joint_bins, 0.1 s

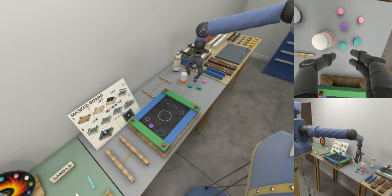R joints 106 80 -123 99 -72 0 -65, 601 -689 1020, 0 2 -100, -99 12 0, 39, tips 0 -32 177, 15 30 178, -15 30 178. Torso joints 891. Base. Camera 375 257 1773, 41 -53 -74, -83 -55 -7

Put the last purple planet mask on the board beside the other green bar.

124 129 128 119 131 130 118 66 128 128 128 128 128 128 128 128 128 128 128 128 128
